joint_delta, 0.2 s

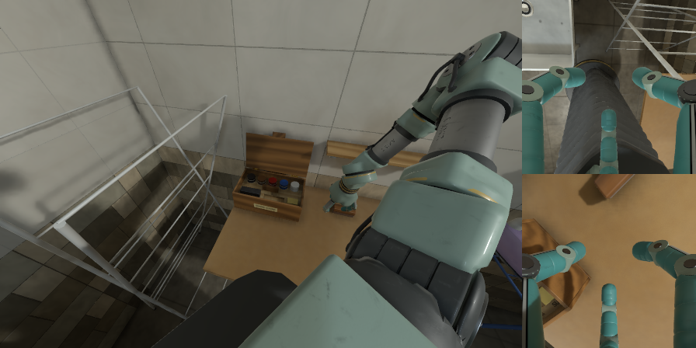R joints -19 120 -44 127 -150 32 102, 251 -552 144, 17 -21 -96, -77 58 -26, 55, tips 0 -35 146, 30 18 147, -31 18 147. L joints 146 64 -101 128 -103 124 2, 331 298 501, 26 0 -97, 91 -34 24, 55, tips 0 35 147, 30 -18 147, -31 -18 147. Torso joints 480. Base. Head -38 42. Camera 89 -52 702, 58 -46 -67, -61 -79 0

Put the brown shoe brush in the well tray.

R578452420481466528533501t500501500i500500500m500500500 L500499500499499500500501t500500500i500500500m500500500 B500500500
